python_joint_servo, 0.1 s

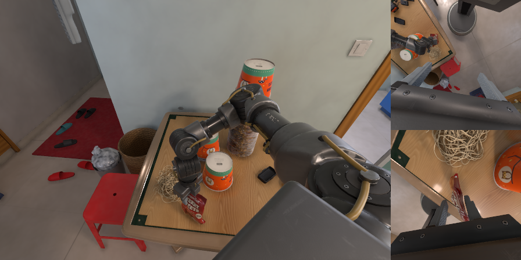R joints 76 39 -108 113 -69 -20 -28, 410 -261 138, 0 0 -100, 18 -98 0, 40. L joints 160 -10 -147 67 76 93 -69, 386 -27 763, 0 0 -100, 0 100 0, 110. Torso joints 870. Camera 115 -53 814, 58 -47 -66, -63 -78 0
right.servo_j([1.324, 0.677, -1.892, 1.973, -1.202, -0.357, -0.487])
right.gripper.move(0.040)
left.servo_j([2.790, -0.180, -2.559, 1.167, 1.327, 1.622, -1.210])
left.gripper.move(0.110)
torso.move(0.870)

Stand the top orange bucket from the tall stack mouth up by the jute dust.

pass
